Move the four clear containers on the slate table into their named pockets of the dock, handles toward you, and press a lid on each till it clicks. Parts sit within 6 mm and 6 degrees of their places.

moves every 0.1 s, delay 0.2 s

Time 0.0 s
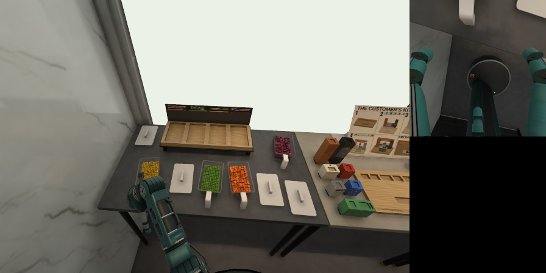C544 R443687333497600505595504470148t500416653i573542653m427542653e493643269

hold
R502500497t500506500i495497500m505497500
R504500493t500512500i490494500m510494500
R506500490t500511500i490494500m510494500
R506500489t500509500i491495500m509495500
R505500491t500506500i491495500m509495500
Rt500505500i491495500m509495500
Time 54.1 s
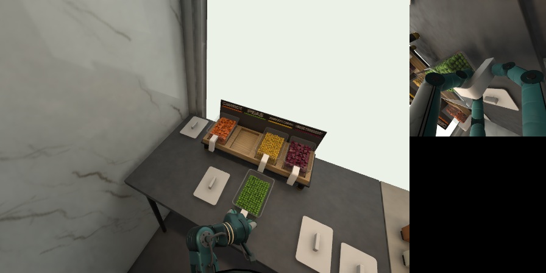C544 R535675317533579552406531513026t500483651i530517651m489506653e511648226

Ri477487491m525488482
R500500499i477487491m525488482
Ri477487491m525488482
Rm525488482
Ri477488491m526488482
Ri477487491m526488482
Ri477487491m526488482
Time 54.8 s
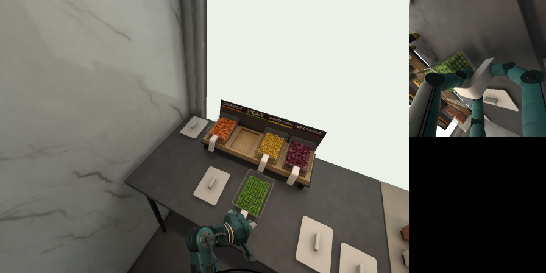C544 R535676317533579552406531513026t500483651i530517651m489506653e511648226

R500494500i477488491m526488482e500495500
R500486500i477488491m526488482e500487500
R500477500m526488482e500480500
R499472499i477488492m526488482e500478500
R499473499i477488492m526488482e500478500
R500476499i477488491m526489481e500478499
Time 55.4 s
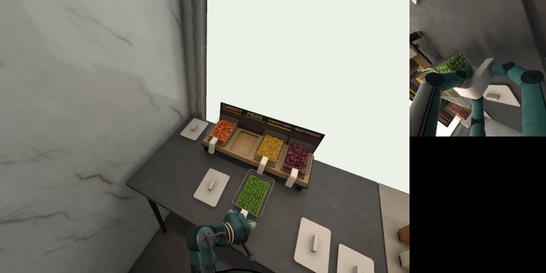C544 R535674317533579551406531514026t500483651i530517651m489506653e511648226

R500478499i477488491m526489482e500478499
R500479499i477488491m526489482e500478499
R500485500i477488491m526489482e501479498
R500493500i477488491m526489482
Ri477488491m526489482
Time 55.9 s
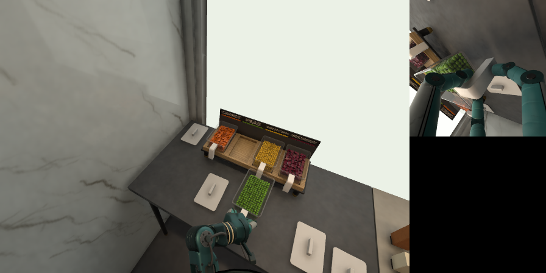C544 R535675317533579552406531514026t500483651i530517651m489506653e511648226

Ri477488491m526489482
Ri477488491m526489481
Ri476488491m526489482
R498495500i476488491m526489482
R495489501i476488491m526489482
R490480506i477488491m526489481
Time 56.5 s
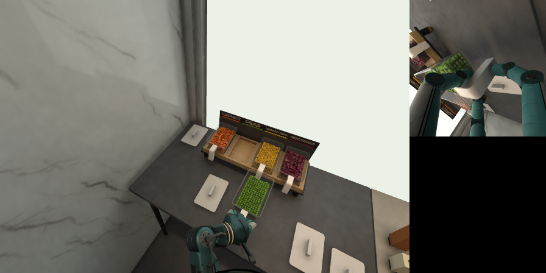C544 R535676317533579552406531513026t500483651i530517651m489506653e511648226

R485469513i477488491m526489481
R483462525i477488491m526489481
R486463540502501499500i477488491m526489481
R490469554i476488491m526489482
R496478562501500500500i476488491m526489482
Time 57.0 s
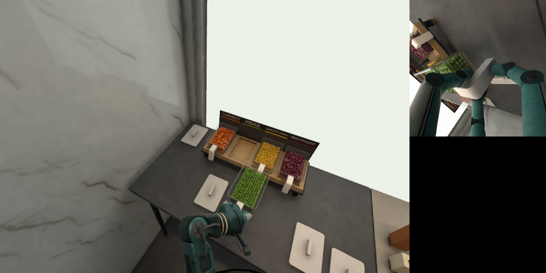C544 R529665323533579552406531514026t500483651i530517651m489506652e509649236

R501486565500499500500i476488491m526489482
R505492565500498500500i476488491m526489482
R508497565501497500500i476488491m526489482
R510503564502497500500i476488491m526489482
R512511561502497499500i476488491m526490482
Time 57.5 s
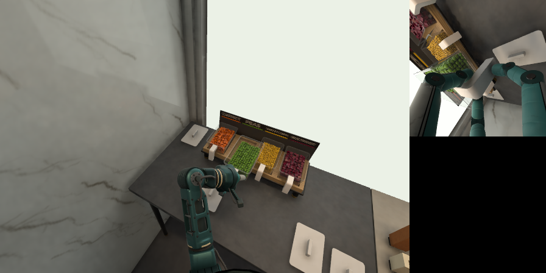C544 R528655353532580550405530513026t500483651i530517651m489506652e503645269

R515519554502498500500i476488491m526490481
R515526544i476488491m526490482
R514530531501500501500i476488491m526490482
R510529520i476488491m526490482
R506523511i476488491m526490482
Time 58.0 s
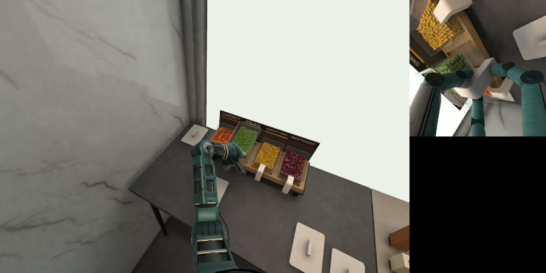C545 R535663383530581550405529509026t500483651i530517651m489506652e505633290

R503514505i476488491m527490482
R501506501i476489491m527490482
Ri477489492m527490482
Ri477489491m527490481
Rt501515493i476488491m527490482
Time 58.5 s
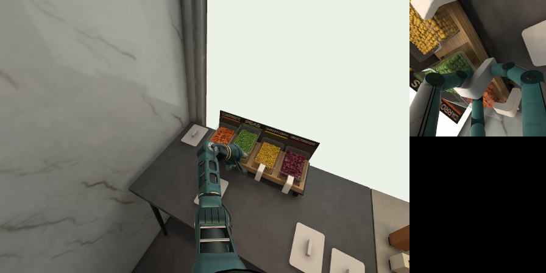C544 R538673389529582549404528509026t500483651i530517651m489506652e506629296

Ri476488491m527490482
Ri476489491m527490482
R500501500i476489491m527490481
R501504501501500499500i476489491m527490482
R502506501i476488491m527490482
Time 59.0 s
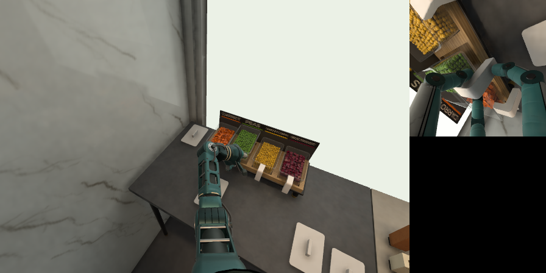C544 R538673389528582549404528509026t500483651i530517651m489506652e506629296

R502506502501500500500i476488491m527490482
R501506501i476488491m527490482
R500505500501500500500i476489491m527490481
R499506499i476488490m527490481
R499507499501500499500i476489491m527490481
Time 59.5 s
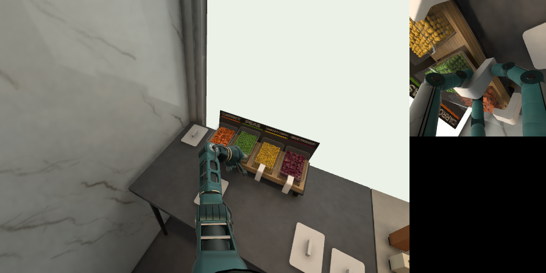C544 R538678390528583548404527509026t500483651i530517651m489506652e507627298

R500508499500500499500i476488491m527490482
R500507500500500500500i476488491m527490482
R500506500i476489491m527490481
R500506499501500500500i476488490m527490481
R500504499i476489491m527490482
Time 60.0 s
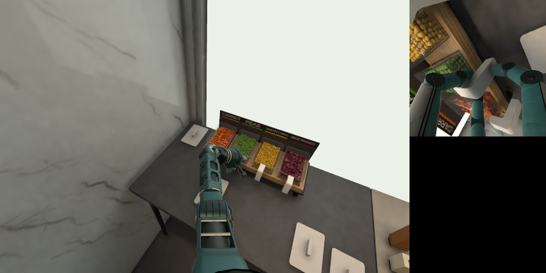C544 R539682391527584547404526508026t500483651i529517651m489506652e507626300

Ri477489491m526491482
Ri477489491m525491483
Ri477489491m525491483
R500501500499500500500t500512494i480491493m521491486
Rt500505498i492496498m510497495
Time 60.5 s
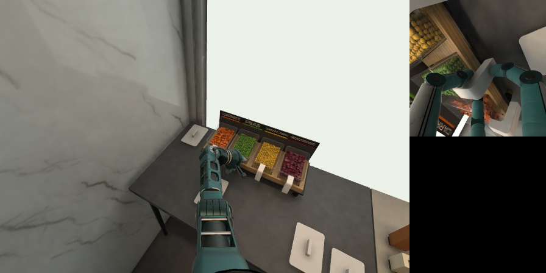C544 R539684391527584546404526508023t500484651i528516651m490506651e507625301

Rt500499500i501500500m499500500
Rt500499500i501501500m499501500
Rt500499499i502501500m499501499
Rt500498499i503502500m499501499
R499500499t500495500i505503501m496502500
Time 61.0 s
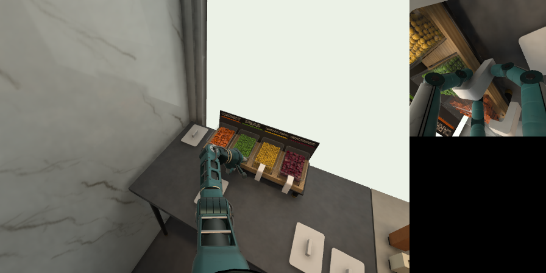C544 R539684391527585545404526508027t500482651i529517651m488507652e507624302

Rt500485501i510506501m484509500
Rt500481501i514508501m474515499
Rt500484501i512507501m476514499
Ri506504500m488507500
Ri501501500m498501501
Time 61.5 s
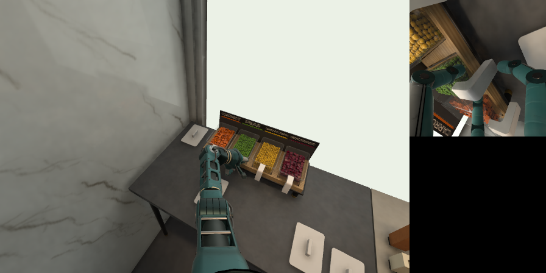C544 R538684391527585546404526508067t500463652i543525652m466519651e507625301

Ri498499500
Ri497498500
Ri496498500
Ri496498500
Ri496498500
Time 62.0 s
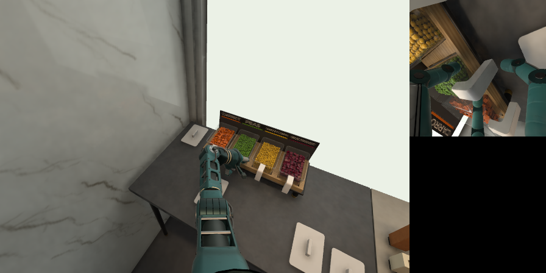C544 R538684391527585546404526508070t500460652i542524652m464521652e507625301

Ri496497500
Ri495497500
R499496498
R498492496i498499500
R495485492
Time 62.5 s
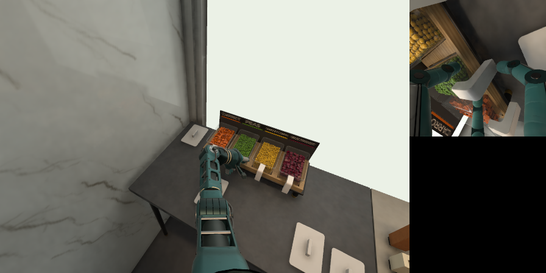C544 R538683390527585546404526508065t500460652i536521652m464521652e507625301

R493479488t500501500i499499500m501499500
R497475481502502502500t500507500i494496500m506497500
R505476473505504504500t500512500i490494500m510494500
R518486461504505505500t500512500i490494500m510494500
R527500451501505505500t500510500i490494500m510494500
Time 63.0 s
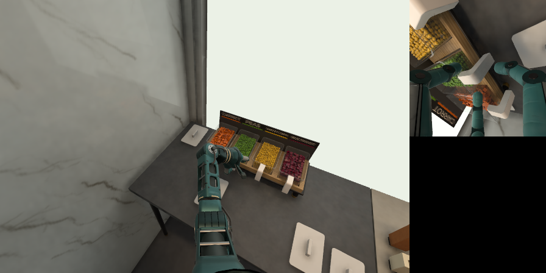C544 R537674384526584547404524510058t500464652i532519652m467519652e507631294

R531512451497503504500t500504499i495497499m505497499
R528519458495500503500t500501500i499500500m501500500
R521518470494499501500t500501500i499500500m501500500
R514514480t500508498i490494497m509495497
R507507490498500500500t500501500i499500500m500500501
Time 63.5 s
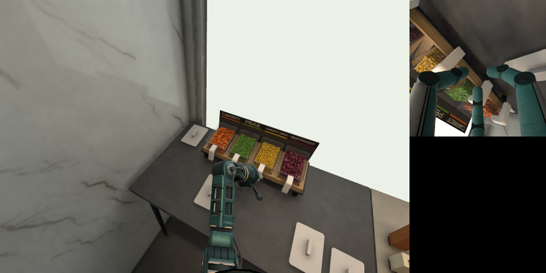C544 R550678361522587543403518514036t500475652i523513652m477513652e512643274

Rt500502499i498499499m502499499
Rt500497501i503502501m498501501
Ri501501501m500500501
hold
R500504500e500503501
R500511500e500510501
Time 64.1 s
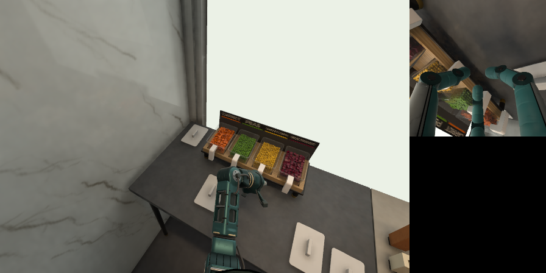C544 R552680358522588542402518513030t500477652i520512652m480512653e513644272

R500520500e500518500
R500525500e500522500
R500527500e500523500
R500525500e500522500
R500522500e500521501
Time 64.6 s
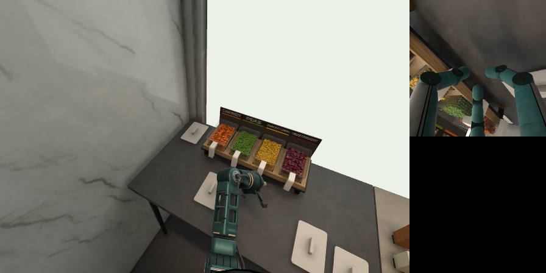C544 R552681358522588542403518513030t500476652i520512652m480512653e513643272

R500517500e500521501
R500511500e500518502
hold
hold
hold
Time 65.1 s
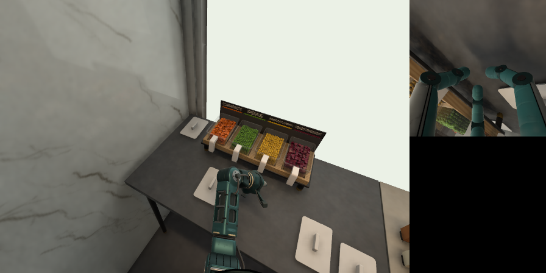C544 R552680358522588542403518513030t500476652i520512652m480512653e513644272

hold
hold
R507500495500501501500
R515499488499502503500
R527497477500503505500
R537497468501505506500
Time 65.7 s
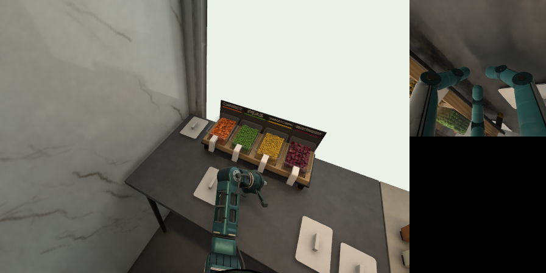C544 R553680358522588542402517514030t500476652i520512652m480512653e513644272

R545497458502506507500
R549495454502507507500
R550494451503507506500
R550494450504507505500
R549494449505507503500
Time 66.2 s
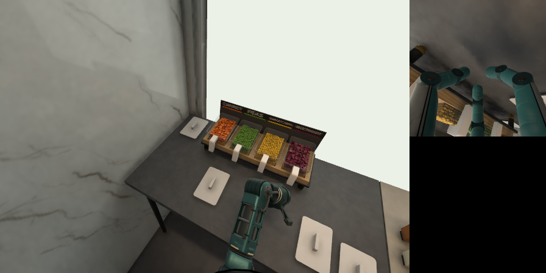C544 R572678341515590542403506522030t500476652i520512652m480512653e519646263

R548493449506507502500
R547492448506508500500
R546493447506508499500
R545493447506507498500
R545494447506507497500
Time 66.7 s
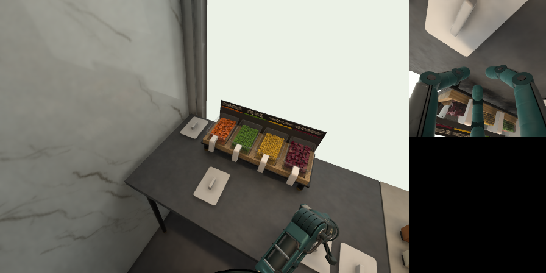C544 R599674312516586549407497536030t500476652i520512652m480512653e524647252

R544495447506508495500
R542498448506507494500
R537504455505506495500
R531509464504506496500
R521513478503504497500
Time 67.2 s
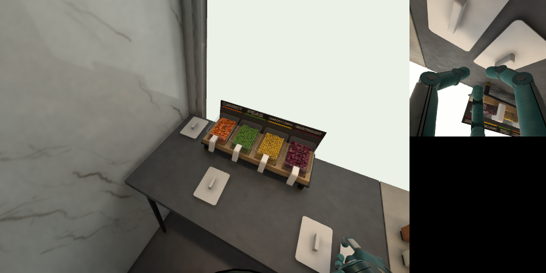C544 R620672288527579556411498545030t500476652i520512652m480512653e529647247

R512513489501503497500
R505509496
hold
R500500500500500500500
hold
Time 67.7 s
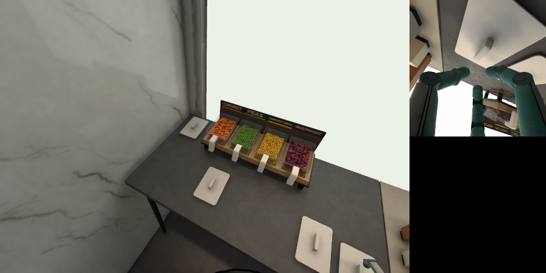C544 R630677277534575557414500551030t500476652i520512652m480512653e531646244

hold
R501505501
R501510502
R502515504
R502517504501499500500
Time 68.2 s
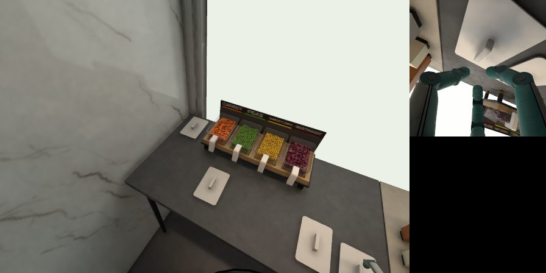C544 R631678277534575557414500551030t500476652i520512652m480512653e532646244

R502518504
R502518503
R502515503
R501512502
R500507501
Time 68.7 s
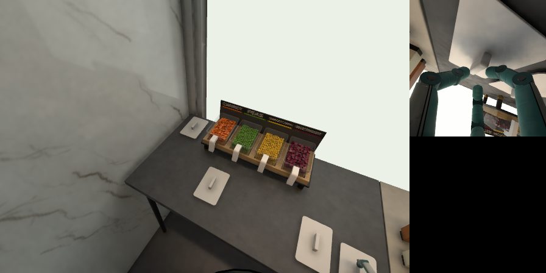C544 R632687279533574558413500550030t500476652i520512652m480512653e532646245

hold
hold
Rt500502500i498499500m503498499
Rt500504500i496498500m505497499
Rm505497500
Rt500504500i496498500
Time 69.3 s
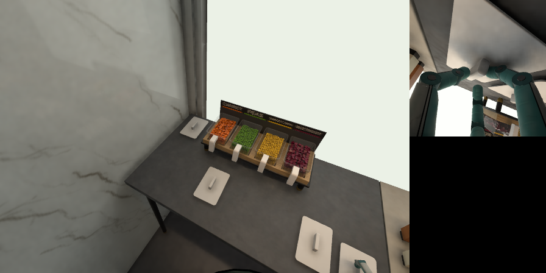C544 R632689279533574558413500550026t500478652i519511652m482510652e532646245

Rt500504500i496498500m504498500
Rt500499500i496498500m504497500
R500501500i495497500m504497500
Ri500500499m504498500
R500502500m505497500
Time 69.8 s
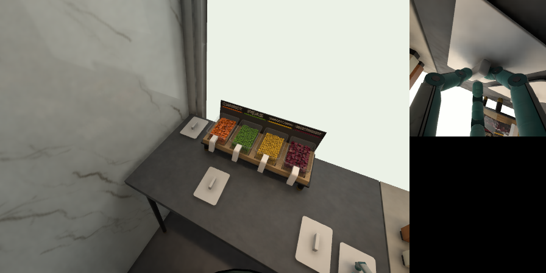C544 R632690279533574558413500550018t500479652i515508653m488507653e532646245

Ri498499499m501499499
R500503500t500512495i484491492m514492491
Rt500522489i471483481m526485479
R500503500t500531481i465480469m536479466
Rt500532480i470482473m533481469
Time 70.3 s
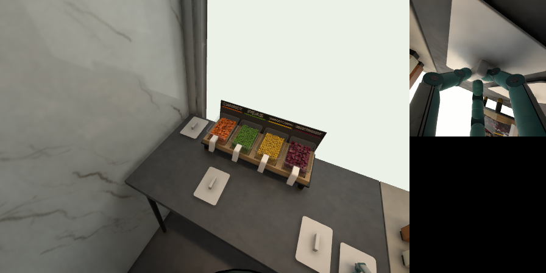C544 R632690280533574558413500550009t500480652i508505650m492505651e532646245

Ri472484475m531482471
Rt500532480i473484476m530482471
Ri473484476m530481471
Ri473484476m529481472
Ri473484476m529481472
Ri474483476m529481472
Ri474483476m529480472
R500501500i474483476m528480472
R500494500i474483476m528480472
R500484502i474483476m528479472
R500470514500499500500t500530481i477484479m525480475
R499461528500497500500t500525486i483487487m519483483
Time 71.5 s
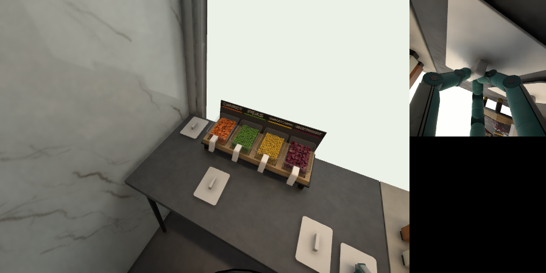C544 R632689279533574558413500550007t500480652i506504649m494504650e532646245

R498456542500496500500t499527484i481486484m521481480
R497457552500496500500t499531481i478484481m524480477
R496460558500496500500t499534478i475482477m527478473
R495462560500497500500t499533479i475482478m527478473
R494464560i476482477m527478472
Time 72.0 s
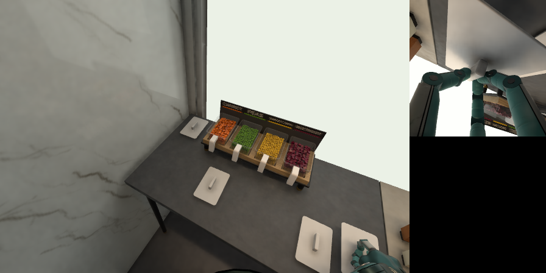C544 R631671295531574559411500546007t500479652i506504649m494504650e537644250

R492465561i476482478m526478473
R490467562t499533479i476482478m526478473
R489468562501501501500t499533479i476482478m526477473
R487471563t499533479i477482479m526477473
R484474563501502500500t499533479i477482479m526477473
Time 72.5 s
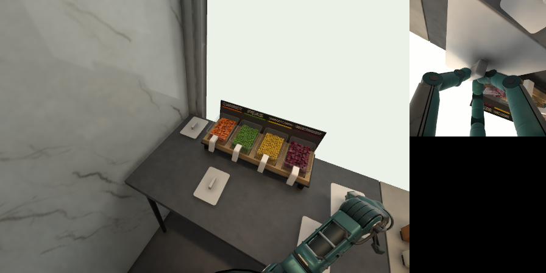C544 R627651330529574560410500544006t500480652i506504649m494503650e546635270

R480480564500502500500t499533479i477482479m526477473
R476486564t499533478i477482479m526477473
R474492564499501500500t499533478i478482479m525477473
R474499561t499533478i478482480m525477473
R476506552t499533478i478482480m525476473
